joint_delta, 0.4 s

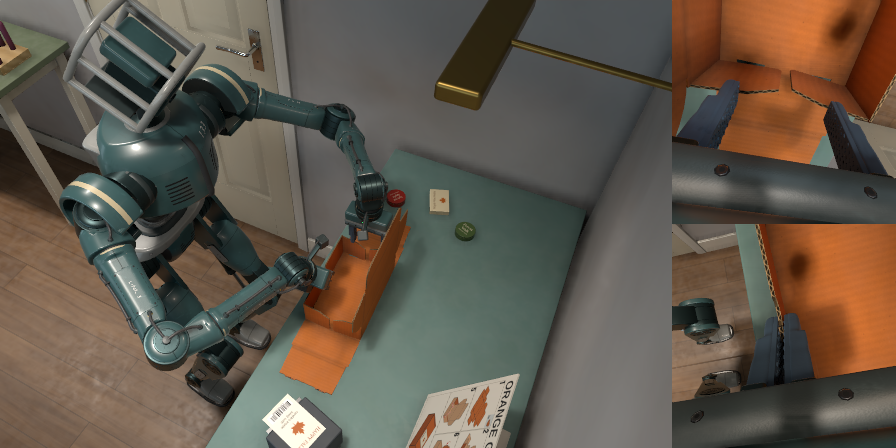R joints 68 30 -84 101 82 -56 -25, 432 26 862, 2 56 -83, 100 2 4, 3. L joints 64 32 -64 90 68 -100 -36, 499 158 883, 1 -1 -100, -100 -4 -1, 73. Torso joints 377. Base. Camera 867 -660 2061, -31 55 -78, 89 46 -3

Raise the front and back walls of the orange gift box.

R496499496501480507520519 L491498493494491510498499 T499 B500500500
